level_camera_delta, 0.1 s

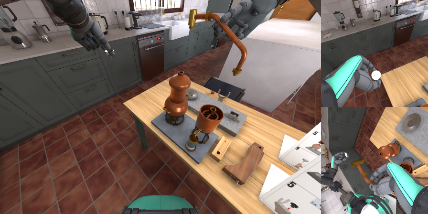R 164 48 364, -81 5 -58, -24 88 41, 6, tips 15 36 125, 24 57 126, 6 58 125, -10 43 56, -22 41 51. L -196 140 433, 31 90 30, 68 1 -73, 17, tips 15 -25 125, 15 -69 125, 7 -45 63, -10 -43 56, -22 -42 51. Base. Head 0 38. Camera 1291, 0 71 70, 100 0 0

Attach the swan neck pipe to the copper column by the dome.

R497500503500500500494t503519494i497487495m500492496r500500500l501499501 L497502502500500500484t501488497i502511497m500500500r500501500l501500501
